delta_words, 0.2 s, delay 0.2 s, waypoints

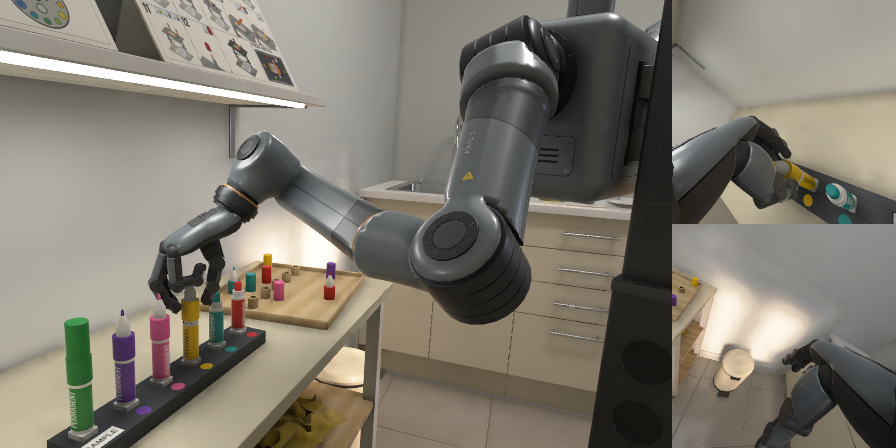R 446 76 1306, 0 100 0, -70 0 71, 96, tips 17 -13 122, 29 106 123, 6 107 125, -18 107 121. L -198 237 651, 0 100 0, 88 0 48, 29, tips 16 -24 123, 26 -70 124, 6 -69 125, -13 -40 67. Base. Camera 358, 1 18 98, 100 -4 0

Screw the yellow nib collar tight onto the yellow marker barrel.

R right 0 ccw 1 L right 0 tipaway 0 close 9t500496500i500504500m500506500r500500500 B500500500
